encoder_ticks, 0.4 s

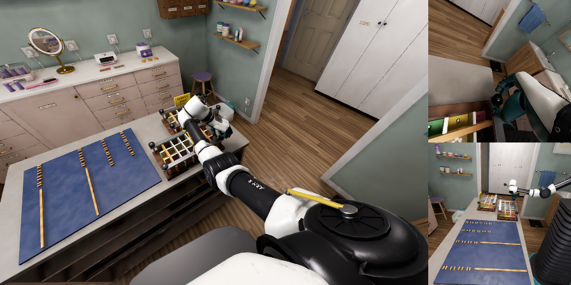R joints 48 -3 46 -39 -109 108, 553 -314 101, -1 -3 -100, -40 -92 3, 35, tips 15 22 124, 24 72 125, 6 72 125, -10 40 66, -21 39 60. Torso joints 433. Base. Head -26 48. Camera 66 -37 674, 60 -29 -75, -44 -90 0
2597,2017,2569,1609,812,3279,35,15,22,124,24,72,125,6,72,125,-10,40,66,-21,39,60,433,0,0,2048,1753,2594

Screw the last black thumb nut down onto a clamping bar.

2416,2018,2892,1602,994,2807,34,15,22,124,24,72,125,6,72,125,-10,40,66,-21,39,60,433,0,0,2048,1754,2594
